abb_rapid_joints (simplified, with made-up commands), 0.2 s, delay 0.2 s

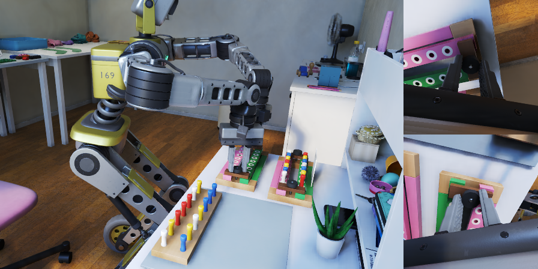R joints 106 80 -114 124 -93 81 -51, 338 -328 58, 0 0 -100, -100 -9 0, 27. L joints 98 -10 -107 71 103 -76 29, 417 -117 57, 0 0 -100, 76 65 0, 26. Torso joints 228. Base. Camera 199 -1128 448, 4 94 -35, 100 -2 5
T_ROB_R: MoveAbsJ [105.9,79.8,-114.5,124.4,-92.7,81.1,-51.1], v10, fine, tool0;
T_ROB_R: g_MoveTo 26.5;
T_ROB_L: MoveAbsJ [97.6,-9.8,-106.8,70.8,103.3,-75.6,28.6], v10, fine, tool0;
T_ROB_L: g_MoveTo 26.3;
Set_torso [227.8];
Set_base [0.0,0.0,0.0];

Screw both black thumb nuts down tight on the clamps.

T_ROB_R: MoveAbsJ [103.6,79.6,-112.2,124.4,-93.1,81.4,-1.3], v50, fine, tool0;
T_ROB_R: g_MoveTo 0.4;
T_ROB_L: MoveAbsJ [95.5,-9.3,-104.2,70.7,100.3,-77.6,-20.5], v60, fine, tool0;
T_ROB_L: g_MoveTo 0.0;
